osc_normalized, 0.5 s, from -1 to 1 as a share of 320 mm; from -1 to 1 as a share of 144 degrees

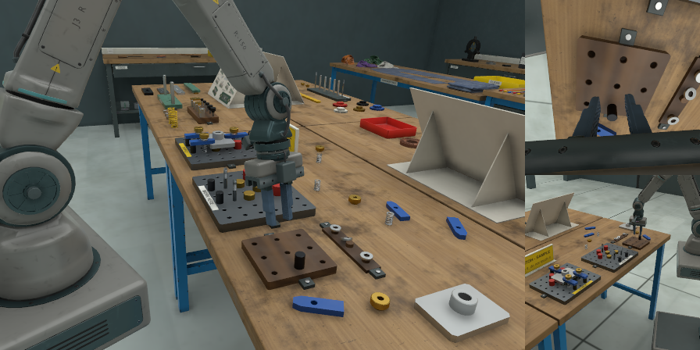R 450 -140 95, -2 -21 -98, 99 -11 0, 32. Base. Camera -43 -583 460, 65 65 -39, 72 -70 3

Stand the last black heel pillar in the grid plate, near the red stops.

[-0.026, -0.183, -0.022, 0.070, -0.019, -0.089, 0.42, 0.000, 0.000, 0.000]
